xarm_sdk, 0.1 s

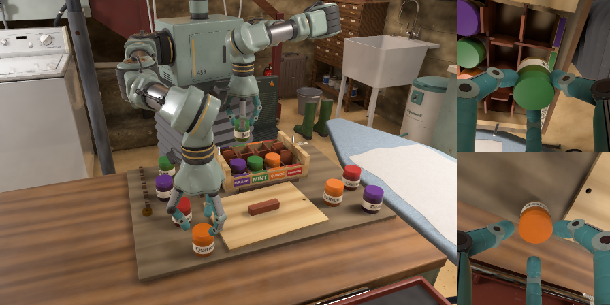R 667 -344 100, 0 0 -100, 32 95 0, 49, tips 0 -33 146, 28 16 147, -28 16 147. L 389 -59 151, 0 0 -100, -90 -44 0, 39, tips 0 28 146, 24 -14 146, -23 -13 146. Base. Camera 1157 -578 549, -75 46 -47, 53 85 -1
right.set_servo_cartesian([667.2, -344.1, 99.9, 180.0, 0.0, 161.6])
right.set_gripper_position(295)
right.move_thumb(0.0, -32.9, 146.5)
right.move_index(28.0, 16.4, 146.5)
right.move_middle(-28.2, 16.2, 146.5)
left.set_servo_cartesian([388.8, -59.2, 150.6, -180.0, 0.0, -63.7])
left.set_gripper_position(232)
left.move_thumb(0.0, 28.0, 146.1)
left.move_index(24.3, -13.8, 145.9)
left.move_middle(-22.8, -13.1, 145.8)
base.move(0.0, 0.0, 0.0)

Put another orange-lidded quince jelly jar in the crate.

right.set_servo_cartesian([665.5, -342.3, 100.0, 180.0, 0.0, 161.5])
right.set_gripper_position(293)
right.move_thumb(0.0, -33.0, 146.5)
right.move_middle(-28.3, 15.9, 146.5)
left.set_servo_cartesian([388.1, -57.4, 151.4, -180.0, 0.0, -63.7])
left.set_gripper_position(143)
left.move_thumb(0.0, 17.4, 142.4)
left.move_index(11.6, -6.6, 140.2)
left.move_middle(-11.0, -6.0, 140.2)
base.move(0.0, 0.1, 0.0)
